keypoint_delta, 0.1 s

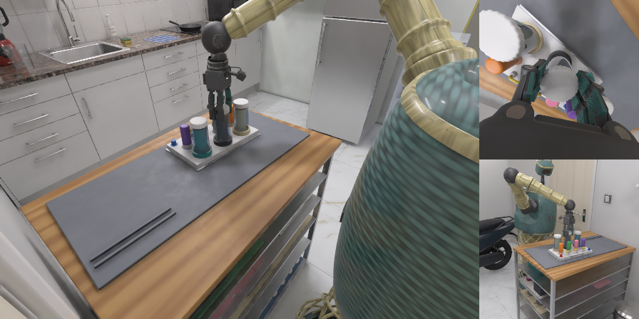R -71 389 800, -1 100 0, -37 0 -93, 54. Base. Camera 546, -1 60 80, 100 2 0

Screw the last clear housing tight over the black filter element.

R500505500497501493503501509 B500500500
